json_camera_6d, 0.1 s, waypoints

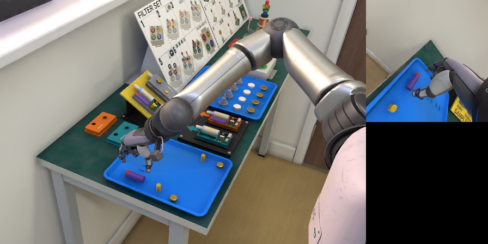R -117 102 928, -6 80 60, -90 -30 31, 38, tips 13 5 105, 13 74 105, 5 37 62, -8 34 55. Base. Camera 697, 6 -80 -60
{"arm": {"position": [-0.117, 0.102, 0.928], "rotation": [-0.429, 0.525, -0.735, -0.901, -0.300, 0.313], "gripper": 0.038, "thumb": [0.013, 0.005, 0.105], "index": [0.013, 0.074, 0.105], "middle": [0.005, 0.037, 0.062], "ring": [-0.008, 0.034, 0.055]}, "base": [0.000, 0.000, 0.000]}

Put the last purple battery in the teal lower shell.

{"arm": {"position": [-0.119, 0.104, 0.926], "rotation": [-0.419, 0.519, -0.745, -0.905, -0.305, 0.297], "gripper": 0.037, "thumb": [0.013, 0.005, 0.105], "index": [0.013, 0.073, 0.105], "middle": [0.005, 0.037, 0.063], "ring": [-0.008, 0.034, 0.055]}, "base": [0.000, 0.001, 0.000]}
